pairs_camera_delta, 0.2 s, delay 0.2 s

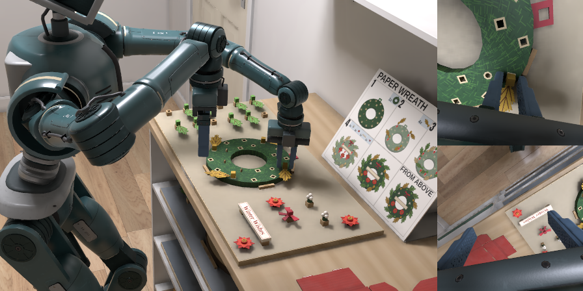R -30 -20 1297, -3 87 50, 0 -50 87, 110. L 181 47 1713, -4 85 52, 100 8 -6, 22. Base. Camera 1778, 3 -87 -50

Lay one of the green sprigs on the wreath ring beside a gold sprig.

R: position x=+0 y=+0 z=+0 | L: position x=-7 y=-34 z=+18 rotation rx=+0.1 ry=-2.0 rz=-1.3
